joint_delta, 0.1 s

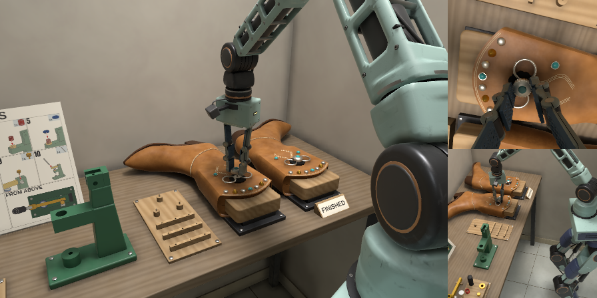R joints 37 41 16 91 -13 49 63, 523 -237 919, 1 0 -100, 98 18 1, 26. Torso joints 378. Base. Camera -23 380 1345, 63 -65 -42, -72 -69 0

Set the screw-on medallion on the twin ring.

R499501498499500499502474
